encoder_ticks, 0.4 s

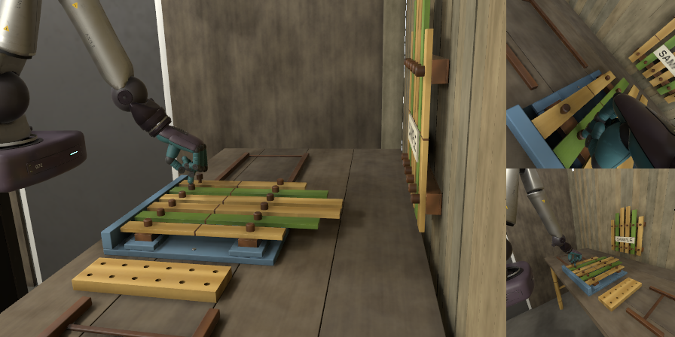R joints -7 26 10 134 4 -17 -9, 426 132 67, 1 0 -100, 94 35 1, 0, tips 21 43 81, 18 44 123, 6 44 74, -10 40 66, -22 39 60. Torso joints 649. Base. Camera 837 -834 362, -25 93 -26, 97 25 -5
1963,2342,2159,3569,2088,1860,1946,0,21,43,81,18,44,123,6,44,74,-10,40,66,-22,39,60,649,0,0,2048

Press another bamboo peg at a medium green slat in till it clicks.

1923,2302,2166,3551,2100,1924,1936,0,21,44,81,17,50,125,6,43,75,-10,40,67,-22,39,60,649,0,0,2048
